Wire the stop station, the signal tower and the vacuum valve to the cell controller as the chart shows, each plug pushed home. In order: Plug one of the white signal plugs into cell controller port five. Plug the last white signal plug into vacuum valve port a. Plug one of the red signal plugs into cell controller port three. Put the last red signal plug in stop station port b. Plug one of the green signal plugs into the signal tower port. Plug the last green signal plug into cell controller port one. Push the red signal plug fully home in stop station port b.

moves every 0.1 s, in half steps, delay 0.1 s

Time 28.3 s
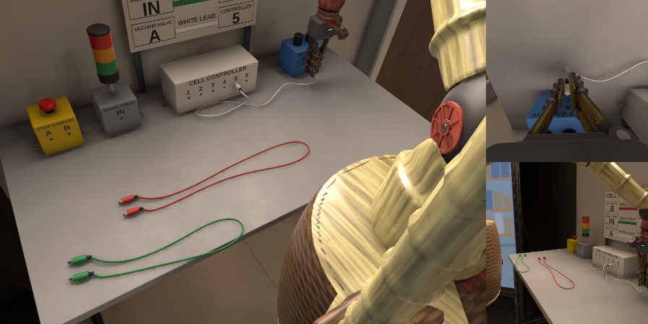C546 R570663521498600503414500448013e571532432

R498496500
hold
hold
hold
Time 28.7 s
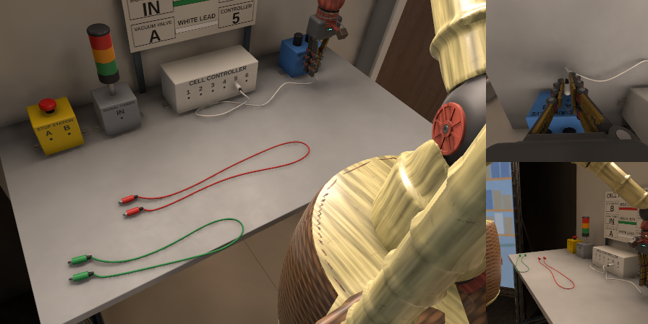C546 R570663521498600503414500448013e571533432

hold
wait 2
R498496496
R497496494
hold
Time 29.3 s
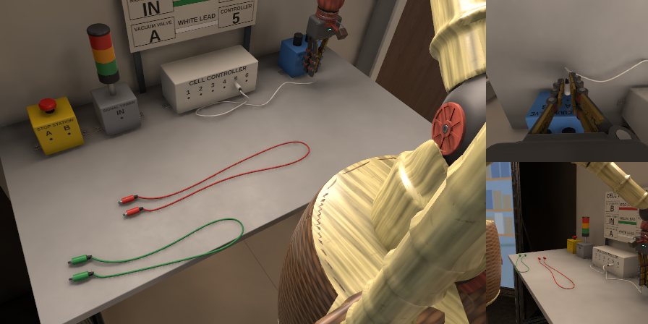C546 R570663521498600503414500448013e571532432

R496496496
hold
Re501510508
hold
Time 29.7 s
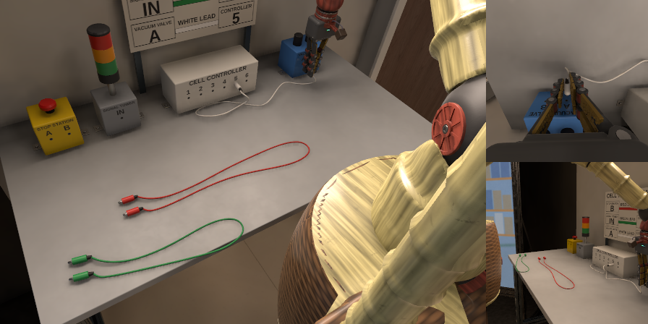C546 R569663521498600503414500448013e570532432

hold
hold
R500496500
R499494506
R497496510
